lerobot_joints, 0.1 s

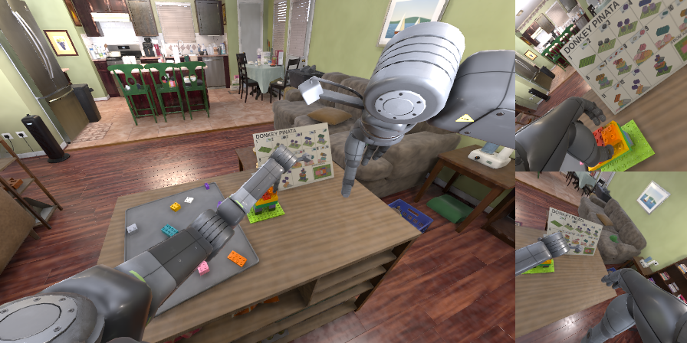R joints 114 18 -83 102 -101 96 -97, 437 6 427, 0 0 -100, 100 0 0, 96, tips 15 -12 123, 21 106 124, 4 106 125, -13 107 122, -28 104 102. L joints 54 10 -26 62 -4 -90 58, 649 249 143, 0 0 -100, -71 -70 0, 43, tips 14 -17 125, 23 -75 125, 7 -75 125, -10 -41 60, -22 -40 54. Torso joints 373. Base. Camera 74 38 661, 73 35 -59, 43 -90 0
{"right_j1.pos": 114.4, "right_j2.pos": 18.0, "right_j3.pos": -82.7, "right_j4.pos": 102.0, "right_j5.pos": -101.2, "right_j6.pos": 95.7, "right_j7.pos": -97.3, "right_grip.pos": 100, "right_thumb_x.pos": 14.9, "right_thumb_y.pos": -12.0, "right_thumb_z.pos": 123.1, "right_index_x.pos": 21.1, "right_index_y.pos": 105.6, "right_index_z.pos": 124.2, "right_middle_x.pos": 3.9, "right_middle_y.pos": 106.3, "right_middle_z.pos": 125.3, "right_ring_x.pos": -12.5, "right_ring_y.pos": 106.7, "right_ring_z.pos": 121.6, "right_little_x.pos": -28.1, "right_little_y.pos": 104.4, "right_little_z.pos": 102.2, "left_j1.pos": 54.0, "left_j2.pos": 9.9, "left_j3.pos": -26.4, "left_j4.pos": 62.0, "left_j5.pos": -4.4, "left_j6.pos": -90.3, "left_j7.pos": 58.0, "left_grip.pos": 45, "left_thumb_x.pos": 14.4, "left_thumb_y.pos": -17.1, "left_thumb_z.pos": 124.6, "left_index_x.pos": 23.3, "left_index_y.pos": -75.1, "left_index_z.pos": 125.2, "left_middle_x.pos": 6.9, "left_middle_y.pos": -75.2, "left_middle_z.pos": 125.1, "left_ring_x.pos": -9.8, "left_ring_y.pos": -41.4, "left_ring_z.pos": 60.1, "left_little_x.pos": -21.7, "left_little_y.pos": -40.4, "left_little_z.pos": 54.3, "t1.pos": 373.4, "forward.pos": 0.0, "left.pos": 0.0, "turn_left.pos": 0.0}

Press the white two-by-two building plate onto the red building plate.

{"right_j1.pos": 114.4, "right_j2.pos": 18.0, "right_j3.pos": -82.7, "right_j4.pos": 102.0, "right_j5.pos": -101.2, "right_j6.pos": 95.7, "right_j7.pos": -97.3, "right_grip.pos": 100, "right_thumb_x.pos": 14.9, "right_thumb_y.pos": -12.0, "right_thumb_z.pos": 123.1, "right_index_x.pos": 21.1, "right_index_y.pos": 105.6, "right_index_z.pos": 124.3, "right_middle_x.pos": 3.9, "right_middle_y.pos": 106.3, "right_middle_z.pos": 125.3, "right_ring_x.pos": -12.6, "right_ring_y.pos": 106.7, "right_ring_z.pos": 121.6, "right_little_x.pos": -28.2, "right_little_y.pos": 104.3, "right_little_z.pos": 102.2, "left_j1.pos": 54.7, "left_j2.pos": 9.8, "left_j3.pos": -25.9, "left_j4.pos": 62.7, "left_j5.pos": -4.4, "left_j6.pos": -91.6, "left_j7.pos": 57.2, "left_grip.pos": 45, "left_thumb_x.pos": 14.5, "left_thumb_y.pos": -17.2, "left_thumb_z.pos": 124.6, "left_index_x.pos": 23.3, "left_index_y.pos": -75.5, "left_index_z.pos": 125.2, "left_middle_x.pos": 6.9, "left_middle_y.pos": -75.7, "left_middle_z.pos": 125.1, "left_ring_x.pos": -9.9, "left_ring_y.pos": -40.5, "left_ring_z.pos": 63.4, "left_little_x.pos": -21.6, "left_little_y.pos": -40.4, "left_little_z.pos": 57.3, "t1.pos": 373.7, "forward.pos": -0.1, "left.pos": 0.0, "turn_left.pos": 0.0}
